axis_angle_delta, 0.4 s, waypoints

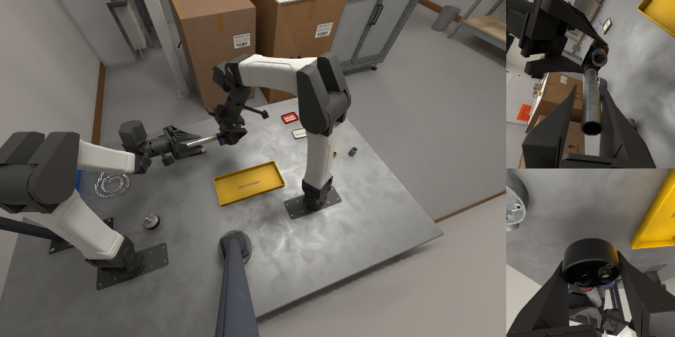R 364 -99 96, -11 50 -86, -98 -19 1, 64. L 352 19 119, 18 -97 -19, -34 12 -93, 35. Camera -96 -22 630, 48 -17 -86, -33 -94 0

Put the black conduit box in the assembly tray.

right position: 0.0 0.0 0.0; rotation: -0.71 -0.57 -0.42 0.2; gripper: 5.4
left position: 0.0 0.1 -0.1; rotation: -0.19 0.96 0.19 13.7; gripper: 0.9
